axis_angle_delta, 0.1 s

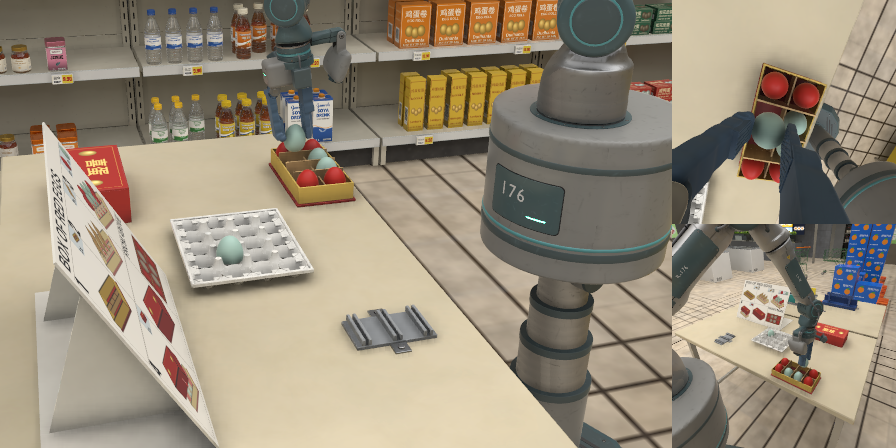R 315 -417 97, -12 5 -99, -91 38 13, 38. Base. Camera 1330 829 673, -60 -67 -43, -76 65 2

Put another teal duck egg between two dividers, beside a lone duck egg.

position: -0.1 0.1 -2.0; gripper: 3.2
base: 0.0 0.0 0.0
